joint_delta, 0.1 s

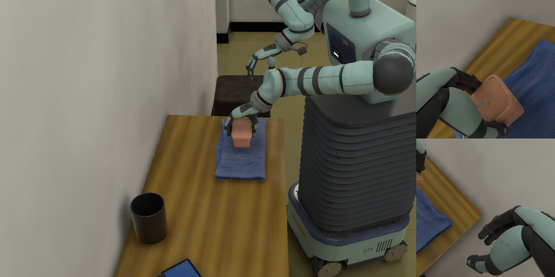R joints 141 35 -96 125 -139 104 -77, 439 28 133, 21 6 -98, 96 -22 19, 27, tips 13 19 104, 18 59 106, 3 59 105. L joints 121 81 -109 117 87 -47 63, 559 211 67, 0 0 -100, -93 36 0, 44, tips 13 -10 104, 18 -67 105, 4 -67 105. Torso joints 142. Camera 893 1205 838, -18 -78 -60, -96 26 -4

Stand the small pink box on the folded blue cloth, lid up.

R500500500500500500500501t500500500i500500500m500500500 L469487501504446517536486t501487498i500509499m500506499
